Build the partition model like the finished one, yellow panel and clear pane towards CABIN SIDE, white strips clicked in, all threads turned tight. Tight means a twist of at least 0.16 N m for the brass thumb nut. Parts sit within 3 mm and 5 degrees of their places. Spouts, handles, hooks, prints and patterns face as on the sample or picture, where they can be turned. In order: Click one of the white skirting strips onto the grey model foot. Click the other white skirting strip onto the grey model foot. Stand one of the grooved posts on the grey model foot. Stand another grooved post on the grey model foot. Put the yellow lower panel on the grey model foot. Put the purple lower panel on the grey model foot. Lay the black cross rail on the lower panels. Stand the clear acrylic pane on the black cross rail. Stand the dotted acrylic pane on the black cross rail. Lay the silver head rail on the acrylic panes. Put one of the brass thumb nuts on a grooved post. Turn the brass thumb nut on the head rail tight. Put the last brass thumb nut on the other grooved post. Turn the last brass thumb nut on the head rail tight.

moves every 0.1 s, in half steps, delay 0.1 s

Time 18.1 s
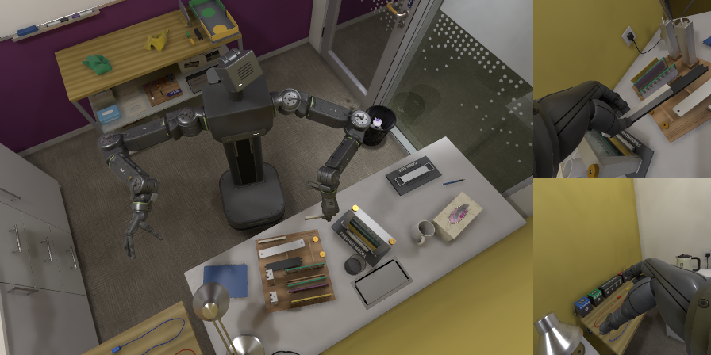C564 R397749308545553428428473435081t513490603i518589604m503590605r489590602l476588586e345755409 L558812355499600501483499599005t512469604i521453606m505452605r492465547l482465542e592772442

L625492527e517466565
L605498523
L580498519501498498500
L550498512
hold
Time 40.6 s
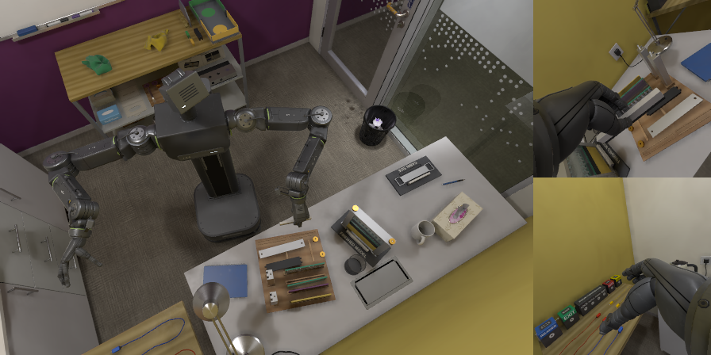C564 R350749287544553428428473436081t513490603i518589604m503590605r489590602l476588586e299756388 L527811349499600499483500599005t513469604i520452605m505452605r492465547l481465543e550763443

L545500508
L522500505
hold
Li498511496m500509496r500499500
L500498503
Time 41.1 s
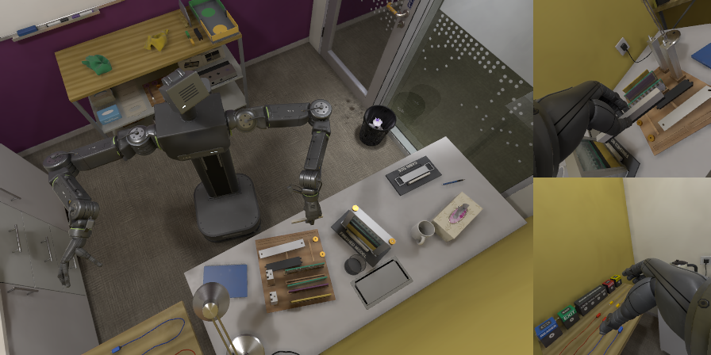C564 R350749287544553428428473436081t513490603i518589604m503590605r489590602l476588586e299756388 L537811350499600499482501598005t513469604i520452605m505452605r492465547l481465543e550760447

hold
B500502500
B500507502
B500514504
B499522506
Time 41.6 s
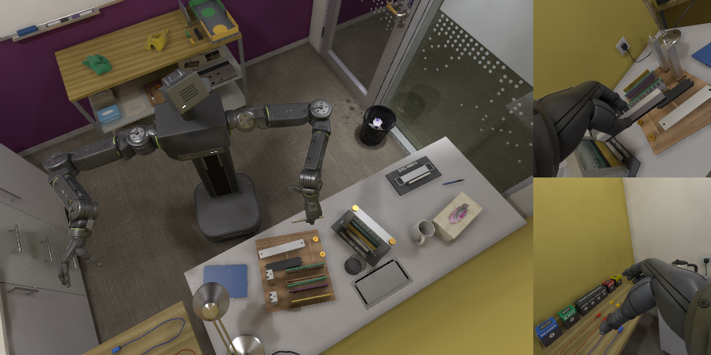C564 R350749287545553428428474436081t513490603i518589604m503590605r489590602l476588586e301755388 L537811350499600499482501598005t513469604i520453606m506452605r492464547l481465543e551760448

B499529508
B499536511
B499543513
B499549514
B499554515
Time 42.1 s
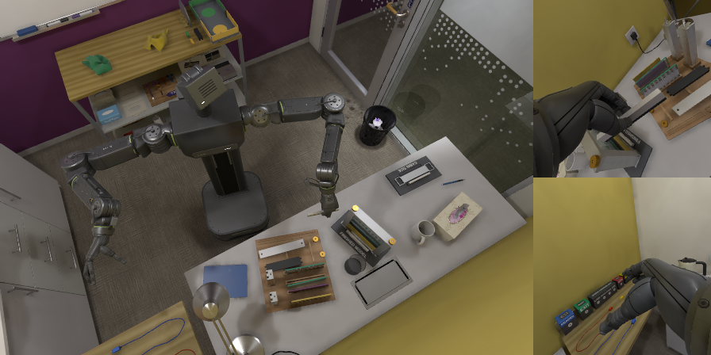C564 R372749289547553429430474434081t513490603i518589604m503590605r489590602l476588586e319755388 L558811359499600499479501598005t513469604i520453606m506452605r492464547l481465543e567760456

B498558517
B498561518
B498564518
B498567519
B497568520
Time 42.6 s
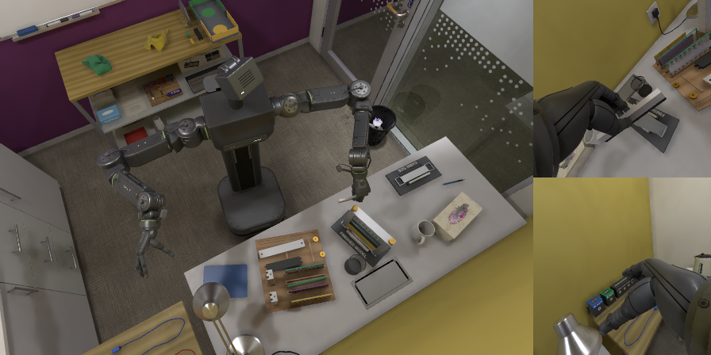C564 R413749294551553432434473429081t513490603i518589604m503590605r489590602l476588586e353755390 L593811376499600499473501596005t513469604i520453606m506452605r492464547l481465543e597760474

B498568520
B498567519
B498566519
Lt503481493i498511495m499510495 B498564518
B498561518
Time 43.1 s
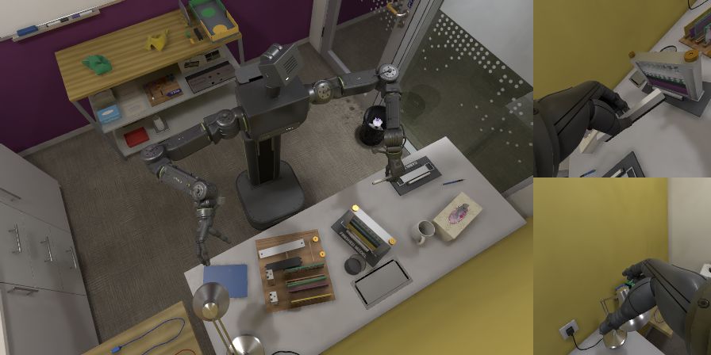C564 R460749304556553436440473425081t513490603i518589604m503590605r489590602l476588586e393755395 L634811398499600499466501594005t513469604i520453606m506452605r492464547l481465543e629760496

B498557517
B498553515
B499548513
B499541512
B499534510
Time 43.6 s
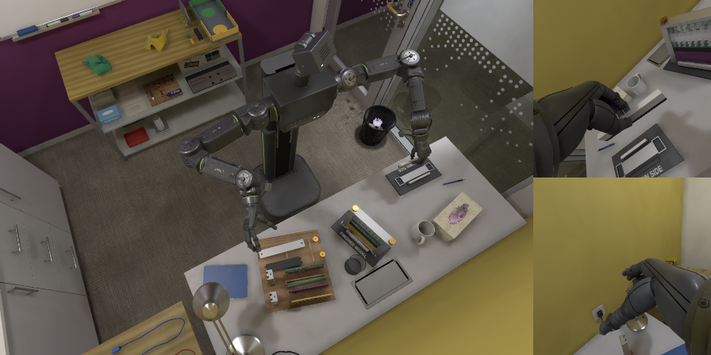C564 R498748314560553440444473421081t513490603i518589604m503590605r489590602l476588586e425755401 L665811419499600499460501592005t513470604i521453605m506453605r492464547l481465543e655760516

B499528508
B500521506
Lt504480492 B500513504
B500506502
hold
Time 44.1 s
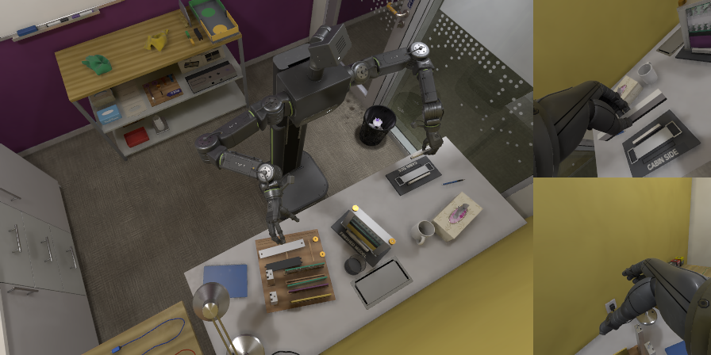C564 R515748320561553441446473420081t513490603i518589604m503590605r489590602l476588586e439756404 L679811429499600499458501591005t513470604i521453605m506453605r492464547l481465543e666760526

hold
hold
hold
hold
hold
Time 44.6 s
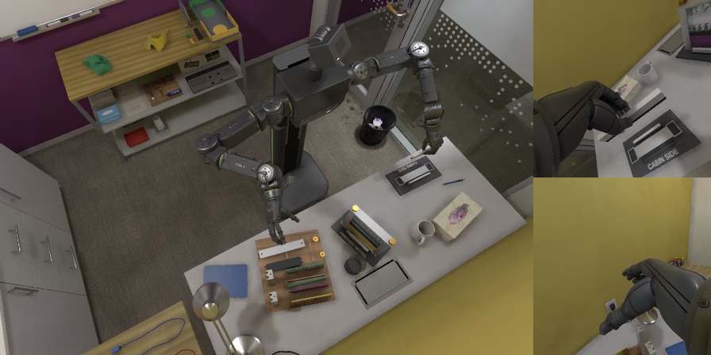C564 R514749319562553441447473420081t513490603i518589604m503590605r489590602l476588586e440755404 L679811429500600499457501590005t513470604i521453605m506453605r492464547l481465543e667760526

hold
hold
L514500514
L533508529501498498500
L554528544
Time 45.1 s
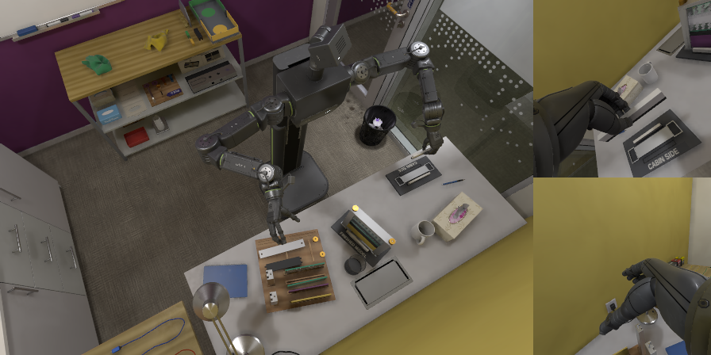C564 R514749320562553442447473420081t513490603i518589604m503590605r489590602l476588586e440755404 L680811430500600499457501590005t513470604i521453605m506453605r492464547l481465543e666759526

L562554551504498498500
L556578546
L542598534
L525608520
L513612513
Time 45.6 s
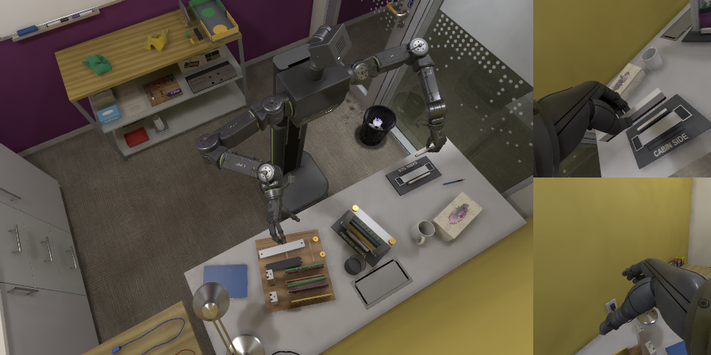C564 R514749320562553441447473420081t513490603i518589604m503590605r489590602l476588586e440755404 L691823438500600501457499590005t513470604i521453605m506453605r492464547l481465543e665758529

L504614508
L499612504
L499612502
L499612502
L499612502
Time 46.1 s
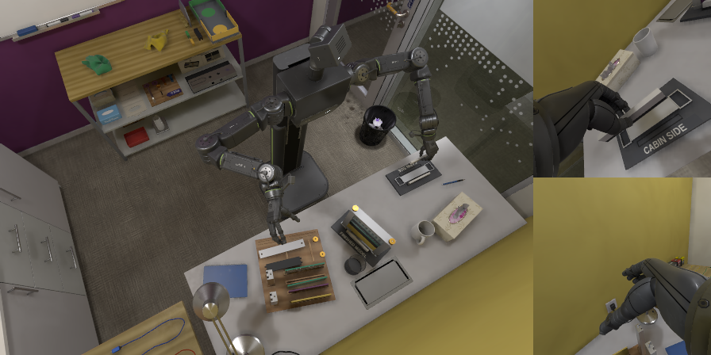C564 R514749320562553441447473420081t513490603i518589604m503590605r489590602l476588586e440755404 L692847440500600501457499590005t513470604i521453605m506453605r492464547l481465543e667767524

L497608503
L497594503
L497574503
L499546502
hold
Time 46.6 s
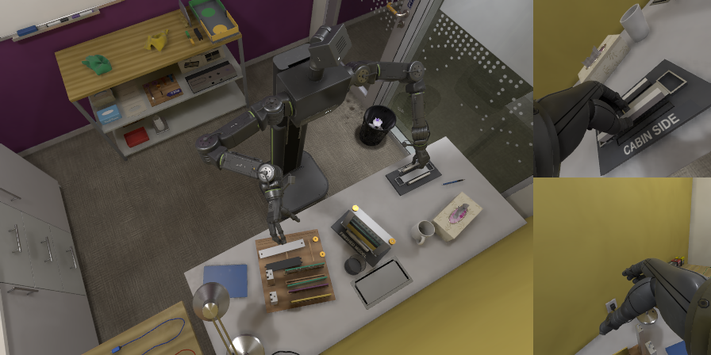C564 R515749320562553442447473420081t513490603i518589604m503590605r489590602l476588586e440755404 L692867440500600501457499590005t513470604i521453605m506453605r492464547l481465543e666779518

hold
hold
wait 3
L497498500
hold
hold
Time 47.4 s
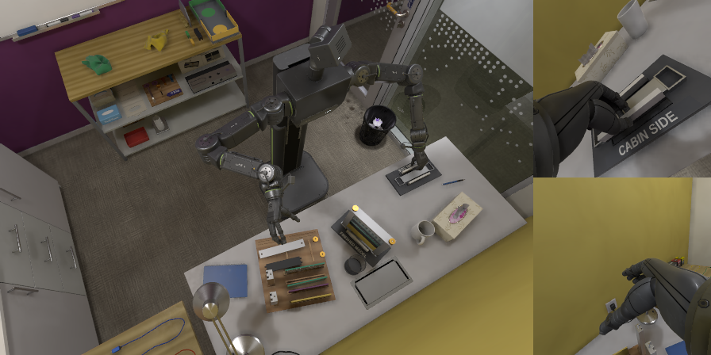C564 R514749320562553441447473420081t513490603i518589604m503590605r489590602l476588586e440755404 L692871440501600501457499590005t513470604i521453605m506453605r492464547l481465543e666781517

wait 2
L499502502500498500500
L497508503
L497512503
L497514503
L499514504
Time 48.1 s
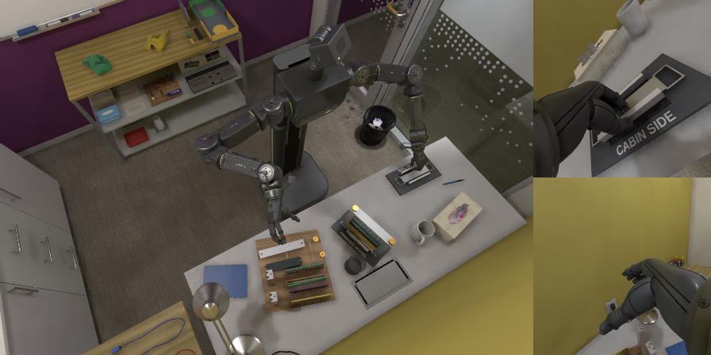C564 R514749320562553441447473420081t513490603i518589604m503590605r489590602l476588586e440755404 L692873440500600501456499590005t513470604i521453605m506453605r492464547l481465543e666782516

L497514503
L499514502
L499512502
L499512502
L499512502
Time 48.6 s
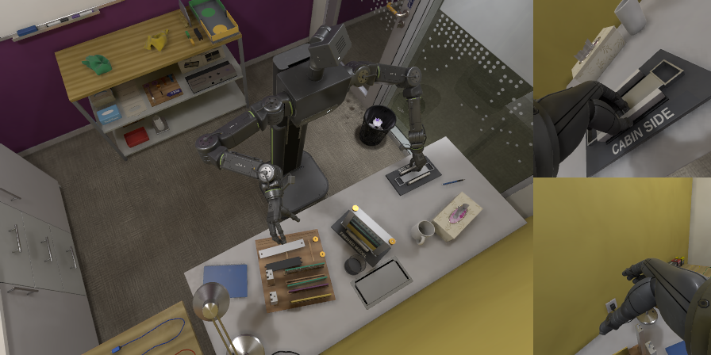C564 R514749320562553441447473420081t513490603i518589604m503590605r489590602l476588586e440755404 L692876440500600501456500590005t513470604i521453605m506453605r492464547l481465543e665784516

L499512502t504479491m499508496
hold
hold
L502500501
hold
hold
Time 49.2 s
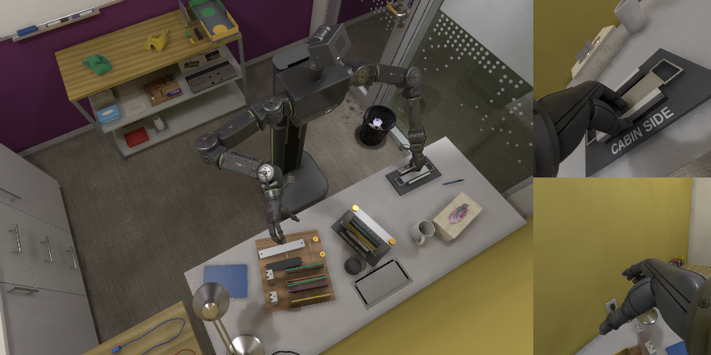C564 R514749320562553441447473420081t513490603i518589604m503590605r489590602l476588586e440755404 L692876440501600501456500590005t513470604i520454605m505453605r492464547l481465543e665784515

hold
L499498502
hold
hold
hold
hold
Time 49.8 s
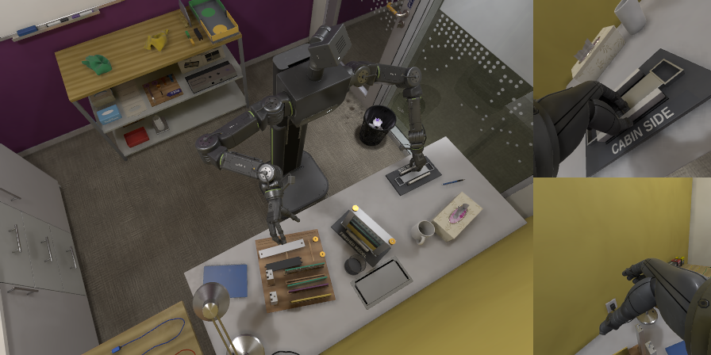C564 R514749320562553441447473420081t513490603i518589604m503590605r489590602l476588586e440756404 L692876440501600501456499590005t513470604i521454605m505453605r492464547l481465543e665784516

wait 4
L499502502t502488496i498505498m500504498
L497506500t500499500i500501500m500501500
L497510500t500501500i500499500m500499500
Lt500501500i500499500m500498500
Lt501501500i500498500m500498500
L499504502t501502500i500497500m500497500
Lt500505500i500491501m500492501r500500501l500500501
